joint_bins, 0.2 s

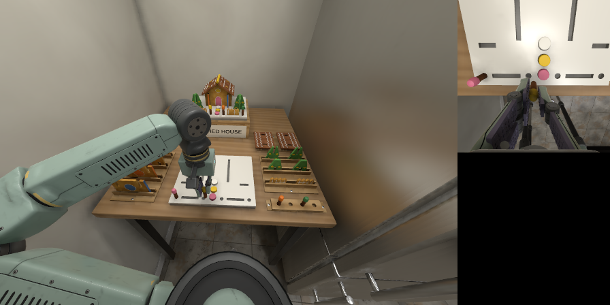R joints -87 102 65 136 64 98 129, 513 78 93, 0 -1 -100, -4 -100 1, 13. Torso joints 618. Base. Head 0 43. Camera 239 0 503, 73 0 -68, 0 -100 0

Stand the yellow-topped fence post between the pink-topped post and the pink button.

124 124 133 130 134 127 132 18 128 128 128 128 128 128
